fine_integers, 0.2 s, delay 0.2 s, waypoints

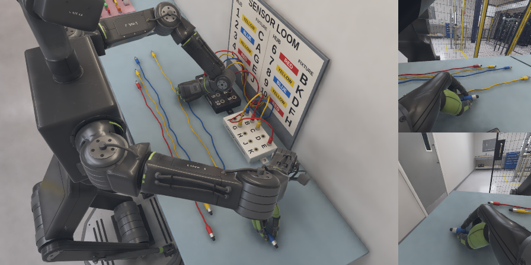R 388 -430 18, -5 -67 -74, -100 -1 8, 2, tips 17 34 124, 16 57 126, 7 44 67, -9 41 59, -21 40 53. L 387 229 17, -7 67 -74, 100 1 -8, 2, tips 18 -34 125, 16 -58 126, 6 -44 67, -9 -40 58, -21 -41 53. Base. Camera 76 -614 896, 26 55 -79, 91 -42 0
38777,-42995,1765,18058,-17354,6136,158,1693,3393,12401,1584,5740,12558,670,4360,6670,-949,4062,5915,-2120,4018,5345,38668,22869,1670,-17835,-17491,-6003,157,1796,-3445,12475,1615,-5783,12563,644,-4421,6666,-936,-4034,5835,-2140,-4072,5335,0,0,0

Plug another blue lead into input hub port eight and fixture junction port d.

39194,-42086,5765,17058,-19983,6521,0,1697,4142,12207,1682,4999,12312,676,4469,6379,-954,4115,5792,-2116,4105,5188,38251,21960,5670,-16831,-20059,-6475,0,1702,-4288,12228,1716,-5035,12315,647,-4522,6361,-1042,-4222,5710,-2138,-4169,5141,6,-7,1
